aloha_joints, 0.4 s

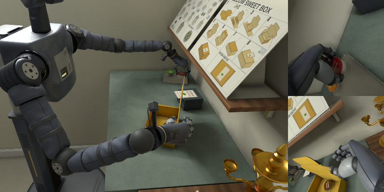R joints 31 21 6 93 73 -70 36, 626 -194 224, 7 95 -31, 100 -8 -1, 24, tips 15 27 125, 21 66 125, 4 66 125, -12 67 121, -28 69 109. L joints 54 51 -40 52 71 -51 -39, 680 529 60, 14 22 -96, -93 37 -5, 47, tips 16 -17 124, 21 -78 125, 4 -80 126, -13 -74 122, -27 -76 109. Torso joints 722. Base. Camera 546 -841 717, -7 85 -53, 99 11 4
[0.949, 0.884, -0.702, 0.904, 1.247, -0.887, -0.685, 0.49, 0.016, -0.017, 0.124, 0.021, -0.078, 0.125, 0.004, -0.080, 0.126, -0.013, -0.074, 0.122, -0.027, -0.076, 0.109, 0.538, 0.364, 0.100, 1.618, 1.266, -1.230, 0.627, 0.25, 0.015, 0.027, 0.125, 0.021, 0.066, 0.125, 0.004, 0.066, 0.125, -0.012, 0.067, 0.121, -0.028, 0.069, 0.109, 0.722, 0.000, 0.000, 0.000]

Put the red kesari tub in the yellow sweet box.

[0.957, 0.890, -0.701, 0.915, 1.243, -0.900, -0.677, 0.34, 0.016, -0.026, 0.123, 0.020, -0.073, 0.125, 0.004, -0.076, 0.125, -0.013, -0.073, 0.122, -0.027, -0.076, 0.109, 0.537, 0.365, 0.101, 1.619, 1.267, -1.231, 0.627, 0.25, 0.015, 0.027, 0.125, 0.021, 0.067, 0.126, 0.004, 0.066, 0.125, -0.012, 0.067, 0.121, -0.028, 0.070, 0.109, 0.722, 0.000, 0.000, 0.000]
